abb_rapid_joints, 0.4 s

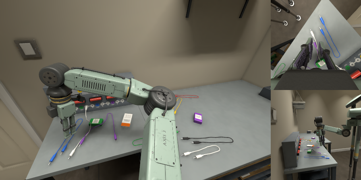R joints 1 101 -71 105 113 -99 -51, 468 382 122, -14 6 -99, 34 94 1, 21. Torso joints 566. Base. Camera 242 24 518, 82 23 -53, 27 -96 0
MoveAbsJ [0.7,100.7,-71.2,104.9,112.5,-99.0,-51.0], vmax, fine, tool0;
g_MoveTo 20.8;
Set_torso [566.4];
Set_base [0.0,0.0,0.0];

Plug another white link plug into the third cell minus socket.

MoveAbsJ [-1.1,100.3,-76.1,107.1,109.3,-98.8,-75.2], vmax, fine, tool0;
g_MoveTo 38.5;
Set_torso [565.1];
Set_base [0.2,0.2,0.0];
